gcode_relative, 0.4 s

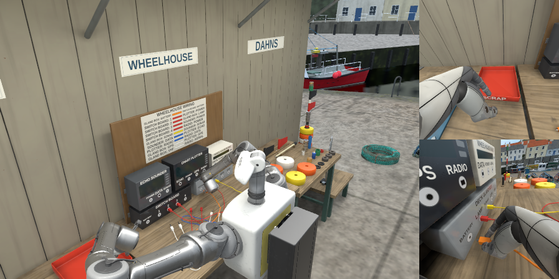R 741 -469 47, 64 -1 -76, -1 -100 0, 3, tips 16 36 134, 18 61 135, 7 49 67, -11 46 60. L 489 356 252, 18 -38 -91, -90 -43 1, 16, tips 15 -28 134, 16 -74 136, 6 -47 80, -11 -43 71. Base. Camera -448 836 1168, 61 -69 -38, -76 -65 -3

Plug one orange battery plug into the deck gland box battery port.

T1 G91 G1 X16.4 Y-1.3 Z-0.6 A-0.1 B-0.1 C-3.0 S0.0
T2 G91 G1 X0.0 Y0.0 Z0.0 A0.0 B0.0 C0.0 S15.8
